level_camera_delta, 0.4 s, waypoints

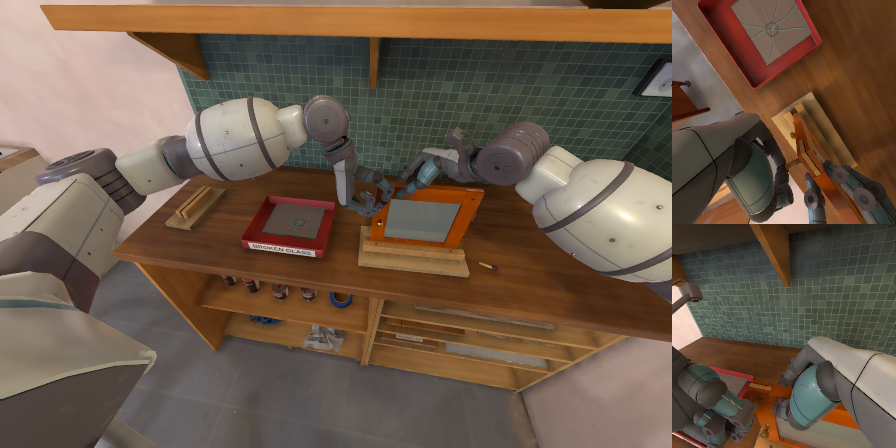R 171 368 523, -57 82 8, 13 -1 99, 13, tips 23 41 153, 30 74 155, 5 74 154. L 126 379 473, 89 43 -17, 44 -90 2, 0, tips 24 -44 133, 27 -71 135, 9 -56 79. Base. Head 22 43. Camera 606, 0 69 73, 100 0 0

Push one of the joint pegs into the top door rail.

R499509498499500500487t506549474i498463481m501484492 L502499513t506472483i507527481m500500500 B500500500
